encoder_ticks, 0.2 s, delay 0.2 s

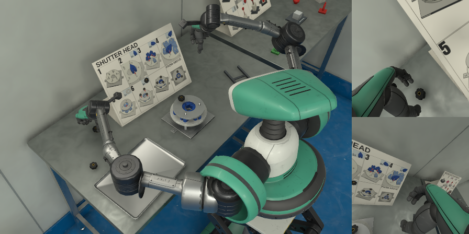R joints 120 51 -81 103 -109 107 -102, 526 -239 302, 0 0 -100, 82 -57 -1, 46, tips 15 17 124, 24 77 125, 6 77 125, -10 40 66, -21 39 60. L joints 94 32 -91 62 67 -54 35, 717 197 48, 0 2 -100, -100 4 0, 53, tips 15 -13 124, 24 -81 125, 6 -81 125, -10 -40 67, -21 -39 60. Torso joints 223. Base. Camera -148 669 1152, 43 -50 -75, -75 -66 0
3416,2630,1121,3218,812,3269,885,46,15,17,124,24,77,125,6,77,125,-10,40,66,-21,39,60,3123,2412,1013,2753,2815,1430,2442,53,15,-13,124,24,-81,125,6,-81,125,-10,-40,67,-21,-39,60,223,0,0,2048

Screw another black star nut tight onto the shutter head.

3416,2630,1121,3218,811,3269,885,46,15,17,124,24,78,125,7,78,125,-10,40,66,-21,39,60,3114,2406,1009,2755,2799,1439,2462,42,15,-21,124,24,-73,125,6,-73,125,-10,-40,67,-21,-39,60,223,0,0,2048
